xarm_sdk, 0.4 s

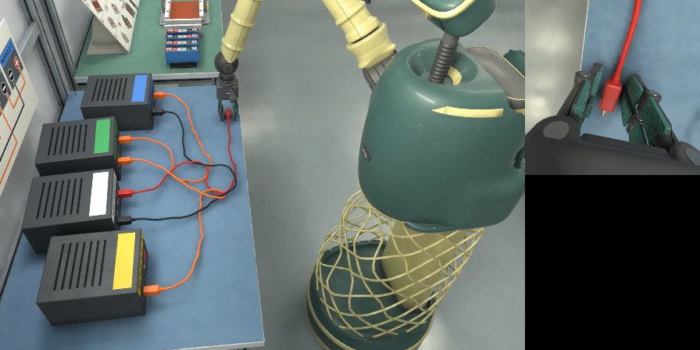R 552 -493 869, 1 0 -100, 99 -14 0, 36. Camera 712 899 1978, -15 -68 -72, -98 19 2
arm.set_servo_cartesian([551.8, -493.3, 868.8, 179.7, -0.1, 82.1])
arm.set_gripper_position(273)

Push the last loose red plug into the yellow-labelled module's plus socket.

arm.set_servo_cartesian([552.0, -493.4, 868.6, 179.7, -0.1, 82.2])
arm.set_gripper_position(0)
